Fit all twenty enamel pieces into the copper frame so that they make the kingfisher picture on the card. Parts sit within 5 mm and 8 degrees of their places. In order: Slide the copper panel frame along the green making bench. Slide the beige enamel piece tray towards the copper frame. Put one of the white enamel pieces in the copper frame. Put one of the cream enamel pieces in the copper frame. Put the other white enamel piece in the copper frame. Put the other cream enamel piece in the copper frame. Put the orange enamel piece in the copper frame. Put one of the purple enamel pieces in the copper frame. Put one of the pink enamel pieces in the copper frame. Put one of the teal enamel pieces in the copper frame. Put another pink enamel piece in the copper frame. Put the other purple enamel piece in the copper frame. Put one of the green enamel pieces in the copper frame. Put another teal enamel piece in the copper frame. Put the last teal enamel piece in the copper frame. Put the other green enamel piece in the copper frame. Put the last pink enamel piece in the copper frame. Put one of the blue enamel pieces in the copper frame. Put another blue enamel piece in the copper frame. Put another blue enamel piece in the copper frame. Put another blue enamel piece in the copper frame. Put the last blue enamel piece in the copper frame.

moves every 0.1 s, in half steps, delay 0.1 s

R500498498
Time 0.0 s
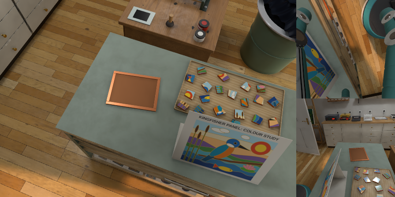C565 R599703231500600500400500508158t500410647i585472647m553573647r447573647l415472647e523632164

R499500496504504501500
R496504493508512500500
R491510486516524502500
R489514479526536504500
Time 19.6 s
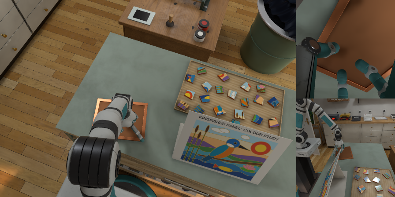C565 R484763344499600500552501585040t500470647i612464629m517518644r478518644l388464629e476628275

R593498575500550498500
R593498575500552498500
R593498575502552499500
R594498573502550499500
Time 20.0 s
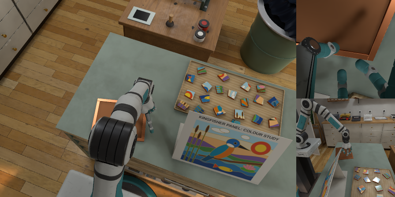C565 R505763361499600499581501558040t500470647i612464629m517518644r478518644l388464629e485636288

R594498573502550499500
R593500575500550498500
R593500577500550500500
R593498575502550499500
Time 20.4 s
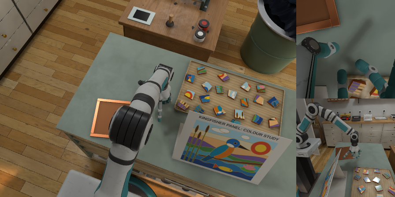C565 R526763378500600499597501523040t500470647i612464629m517518644r478518644l388464629e495648300

R590500572502550499500
R586502569502548499500
R578506563502542499500
R565510554502536499500
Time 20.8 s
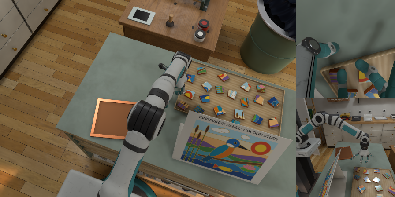C565 R546764394499600500599500485040t500470647i612464629m517518644r478518644l388464629e505667310

R552514541500528498500
R538516529500520498500
R523512518502512500500
hold
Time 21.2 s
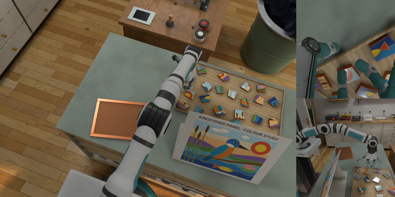C565 R556767402500600499594500466040t500470647i612464629m517518644r478518644l388464629e510684315

hold
hold
hold
hold
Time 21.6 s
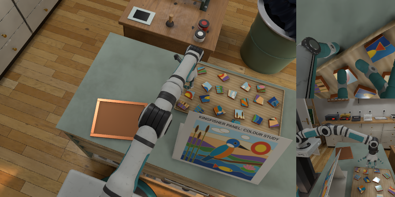C565 R557768403499600500594501466040t500470647i612464629m517518644r478518644l388464629e510683315

hold
R498498500
hold
R499498498
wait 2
R507506497500502498500
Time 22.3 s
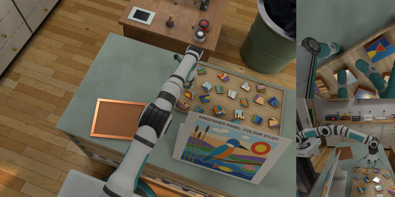C565 R556768403499600500594501466040t500470647i612464629m517518644r478518644l388464629e510684315

R511514498
R509518498
R503518497
R500516498
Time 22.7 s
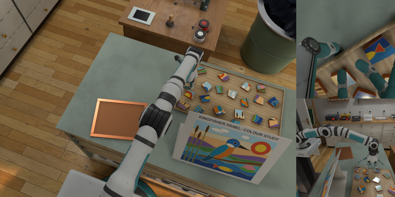C565 R558771403500600500594500465040t500470647i612464629m517518644r478518644l388464629e511686315

R499514498
R496508499
R492500500
R487498503
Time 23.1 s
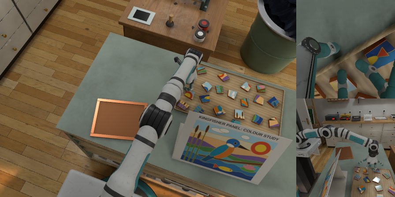C565 R558774403500600500594500465040t500470647i612464629m517518644r478518644l388464629e510687316

R480496506
R474498506
R469498509
R462500512r501497499
